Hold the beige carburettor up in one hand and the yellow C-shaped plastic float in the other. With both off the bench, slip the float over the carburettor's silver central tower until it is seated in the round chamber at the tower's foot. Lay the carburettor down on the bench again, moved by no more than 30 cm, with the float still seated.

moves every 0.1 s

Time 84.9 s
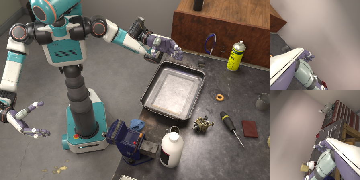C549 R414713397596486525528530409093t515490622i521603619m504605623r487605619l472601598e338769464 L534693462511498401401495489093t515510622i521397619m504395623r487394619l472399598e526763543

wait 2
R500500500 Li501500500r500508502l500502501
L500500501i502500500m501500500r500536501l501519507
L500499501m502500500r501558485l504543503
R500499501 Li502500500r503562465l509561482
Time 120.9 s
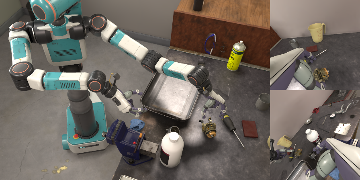C549 R507740437581542540520544413062t515509622i524586623m506586623r491532578l482532570e382714452 L590765436490590458402484488073t515497622i524409622m507408623r491469579l482467570e522750513

hold
hold
hold
hold
hold
hold
hold
hold
hold
hold
hold
R500500500 L500500500
L501500500
hold
R500499501
hold
hold
L499499500
hold
hold
hold
hold
hold
hold
hold
hold
hold
hold
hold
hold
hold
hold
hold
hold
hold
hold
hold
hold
L499500499
L499500499
L499499499
hold
hold
hold
L500499503
hold
hold
L500500500
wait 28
L500499501
hold
R500500500 L500499500
R499500498 L499500498
L499499499
hold
hold
hold
hold
hold
hold
hold
hold
hold
hold
hold
hold
hold
hold
hold
hold
L500499502
L501500502500500500500
hold
hold
hold
hold
R499499500
hold
hold
hold
hold
hold
hold
hold
hold
hold
hold
hold
hold
hold
R499500500 L500499500
R499500499 L499500498
hold
hold
hold
L500499501
L500499502
done
